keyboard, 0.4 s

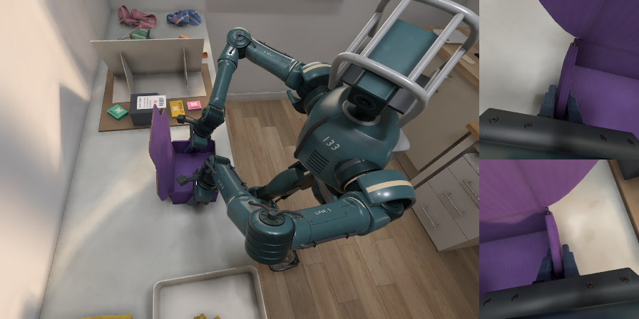R -127 788 600, -46 89 -2, -14 -5 99, 14. L -90 791 382, -42 90 -9, -13 4 99, 14. Base. Camera 815, 8 81 58, 99 -10 0

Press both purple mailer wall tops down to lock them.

R> r1 i1 j1 L> a1 r2 s1 k1 j1 x1
